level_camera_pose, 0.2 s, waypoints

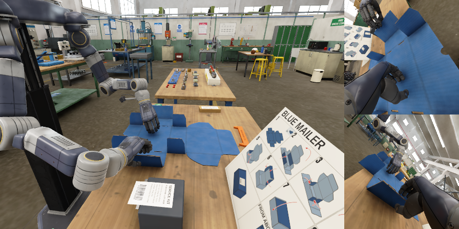R -116 388 496, 32 83 46, 12 -51 85, 29, tips 15 25 124, 21 69 125, 4 69 125, -12 70 122, -27 72 109. L -116 441 796, 19 96 21, -24 -16 96, 29, tips 15 -24 124, 21 -66 124, 4 -70 125, -13 -70 122, -27 -72 109. Base. Camera 1262, 0 41 91, 100 0 0
R471597374532583546512449585029t500500500i500500500m500500500r500500500l500500500 L471610449519596521476484596029t500500500i500500500m500500500r500500500l500500500 B500500500

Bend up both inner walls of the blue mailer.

R471600375533583545513449585030m500499499 L471612450519596523476482595032t500499501i501494502
